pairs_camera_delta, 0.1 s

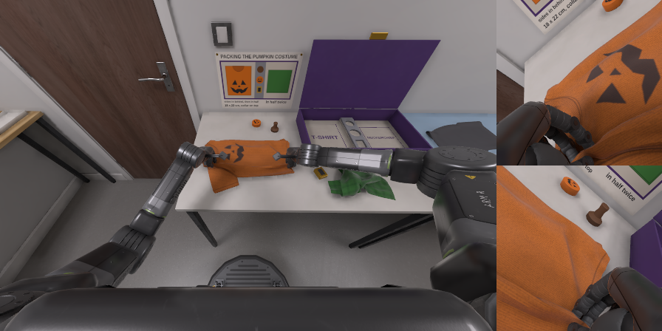R 187 1 761, 0 60 80, 0 -80 60, 0, tips 16 44 122, 20 59 125, 3 55 124, -13 52 122, -27 54 110. L -172 -2 764, 0 60 80, 0 80 -60, 0, tips 20 -43 122, 29 -56 124, 5 -57 125, -12 -53 122, -27 -55 109. Base. Head 0 52. Camera 1421, 0 -61 -80

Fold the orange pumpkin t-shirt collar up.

R: position x=+0 y=+2 z=+2 rotation rx=-0.4 ry=+0.0 rz=+0.0 thumb thumb_x=+5 thumb_y=+35 thumb_z=-22 index index_x=+0 index_y=-25 index_z=-11 middle middle_x=+1 middle_y=-11 middle_z=-5 ring ring_x=+0 ring_y=-1 ring_z=+0 little little_x=+0 little_y=+0 little_z=+0 | L: position x=+0 y=+4 z=+2 rotation rx=-0.6 ry=+0.0 rz=+0.1 thumb thumb_x=+2 thumb_y=-35 thumb_z=-21 index index_x=-10 index_y=+20 index_z=-9 middle middle_x=+0 middle_y=+12 middle_z=-5 ring ring_x=+0 ring_y=+0 ring_z=+0 little little_x=+0 little_y=+1 little_z=+0 | base forward=+0 left=+0 turn_left=+0.0 | head pan=+0.1 tilt=+0.0
